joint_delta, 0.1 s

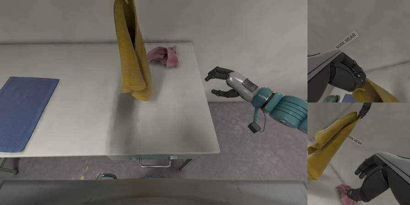R joints 8 70 -32 119 23 6 34, 447 -210 1025, 52 48 -70, 51 48 71, 39, tips 15 20 125, 21 74 125, 4 74 125. L joints 119 12 -87 100 61 -115 110, 503 64 1290, 33 10 -94, -77 -54 -33, 0, tips 14 -43 123, 22 -52 124, 3 -55 126. Torso joints 381. Base. Head 0 57. Camera 115 0 1424, 54 0 -84, 0 -100 0

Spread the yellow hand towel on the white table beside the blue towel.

R500501501501501499500501t500500500i500500500m500499500 L532481467469550501558500t505474486i497517491m502511494 B500500500
